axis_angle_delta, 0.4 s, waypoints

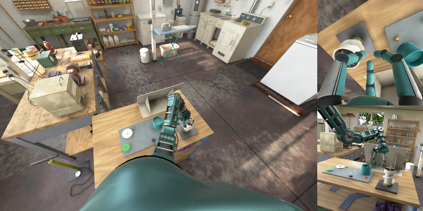R 450 -290 1006, 2 -5 -100, 73 69 -3, 23, tips 0 -20 153, 17 10 152, -17 10 153. Base. Camera 103 -21 1713, 60 -16 -78, -26 -97 0

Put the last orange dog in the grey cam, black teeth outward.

position: 3.0 11.0 -9.4; rotation: 0.47 0.17 0.87 6.2; gripper: 2.3; thumb: 0.0 0.0 0.0; index: 0.0 0.0 0.1; middle: 0.0 0.0 0.0
base: 0.0 0.0 0.0
